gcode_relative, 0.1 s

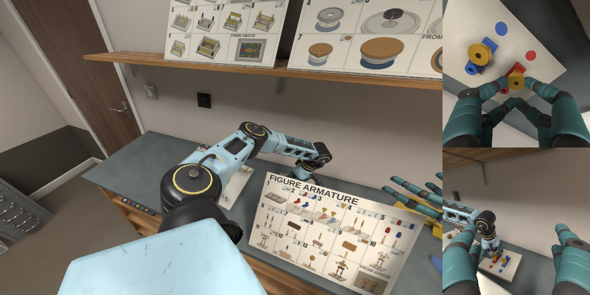R 643 164 337, 21 98 -8, 98 -21 0, 112, tips 19 -66 131, 19 66 131, -19 66 131, -19 -66 131. L 565 421 70, 1 19 -98, -100 -9 -3, 19, tips 19 18 130, 19 -18 131, -19 -6 130, -19 4 130. Base. Head 72 38. Camera 81 85 655, 23 75 -62, 95 -30 0

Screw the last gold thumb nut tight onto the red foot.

T2 G91 G1 X0.0 Y0.0 Z0.0 A0.0 B0.0 C0.0 S19.7
T2 M100 (thumb) 0.0 4.9 1.0
T2 M100 (index) 0.0 -6.6 1.5
T2 M100 (middle) 0.0 -6.2 2.1
T2 M100 (ring) 0.0 6.2 2.1
